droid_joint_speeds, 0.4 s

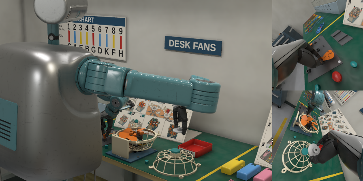R joints 82 64 -85 106 97 -50 -25, 472 -237 968, 0 0 -100, 48 88 0, 32, tips 16 13 125, 15 75 125, 6 45 63. L joints 81 18 -107 83 64 -104 166, 474 194 842, 6 5 -100, 7 -100 -4, 0, tips 15 -36 124, 16 -57 126, 6 -45 63. Torso joints 332. Base. Camera -754 -1112 1478, 72 65 -23, 67 -74 1

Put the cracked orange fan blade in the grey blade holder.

[0.00, 0.00, 0.00, 0.00, 0.00, 0.00, 0.00, 0.83, -0.004, 0.000, 0.000, 0.000, 0.000, 0.000, 0.000, 0.000, 0.000, -0.04, -0.03, -0.01, -0.06, -0.03, 0.03, 0.00, 1.00, 0.005, -0.002, 0.000, 0.000, 0.000, 0.000, 0.000, 0.000, 0.000, 0.000, 0.000, 0.000, 0.000]
